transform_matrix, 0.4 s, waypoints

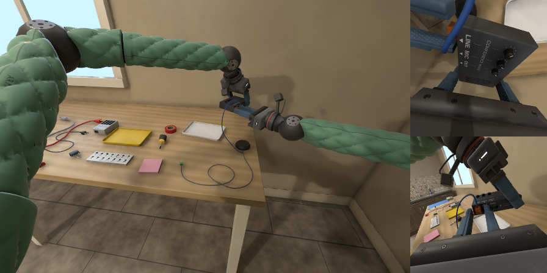R 806 34 193, 48 87 3, 88 -48 0, 26. L 904 41 194, 44 -24 -87, 49 87 1, 75. Camera 151 20 466, 82 20 -53, 23 -97 0
right matrix: -0.012 0.875 0.484 0.806 -0.028 -0.484 0.875 0.034 1.000 -0.003 0.031 0.193; gripper: 0.026
left matrix: -0.752 0.494 0.436 0.904 0.431 0.869 -0.242 0.041 -0.499 0.006 -0.867 0.194; gripper: 0.075

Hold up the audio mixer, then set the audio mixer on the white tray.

right matrix: -0.013 0.876 0.483 0.794 -0.026 -0.483 0.875 0.014 1.000 -0.001 0.029 0.192
left matrix: -0.753 0.494 0.434 0.909 0.432 0.869 -0.240 0.052 -0.496 0.006 -0.868 0.184; gripper: 0.065
